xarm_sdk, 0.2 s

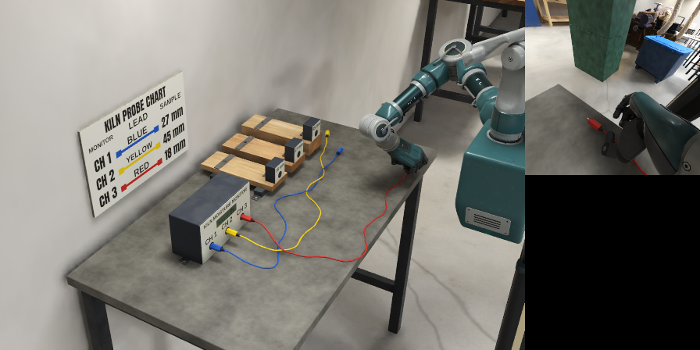R 360 -288 882, 12 -40 -91, -96 -27 0, 15, tips 17 26 107, 17 68 108, 6 43 74, -10 40 66, -22 40 59. Base. Camera -171 1414 1957, 45 -71 -54, -85 -53 -1
arm.set_servo_cartesian([359.9, -288.1, 881.8, -179.8, -24.9, -74.4])
arm.set_gripper_position(131)
arm.move_thumb(16.9, 25.9, 106.7)
arm.move_index(17.2, 68.3, 108.0)
arm.move_middle(6.4, 43.1, 74.0)
arm.move_ring(-9.6, 40.4, 65.7)
arm.move_little(-21.8, 39.5, 59.1)
base.move(0.0, 0.0, 0.0)

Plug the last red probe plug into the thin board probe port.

arm.set_servo_cartesian([362.4, -300.9, 870.3, -179.8, -24.9, -74.4])
arm.set_gripper_position(130)
arm.move_thumb(16.9, 26.3, 106.6)
arm.move_index(17.3, 68.3, 108.0)
arm.move_middle(6.5, 43.1, 74.1)
arm.move_little(-21.6, 39.5, 59.2)
base.move(0.0, 0.2, 0.0)
